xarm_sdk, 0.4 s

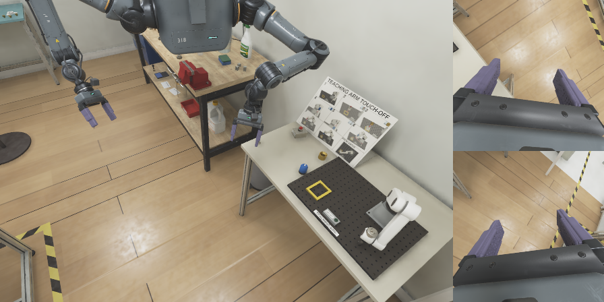R 276 -445 1090, 61 34 -72, 76 -51 40, 94. L 469 112 1036, 31 -25 -92, -45 -89 9, 94. Base. Camera 1140 -150 1752, -65 18 -74, 24 97 2
right.set_servo_cartesian([275.7, -444.6, 1090.5, 151.1, -34.7, 73.4])
right.set_gripper_position(850)
left.set_servo_cartesian([468.9, 111.6, 1035.6, 174.6, -22.6, -24.7])
left.set_gripper_position(850)
base.move(0.0, 0.0, 0.0)

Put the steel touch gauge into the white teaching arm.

right.set_servo_cartesian([275.8, -444.6, 1090.4, 151.1, -34.7, 73.4])
left.set_servo_cartesian([418.5, 213.4, 1004.3, 184.3, -23.5, -19.4])
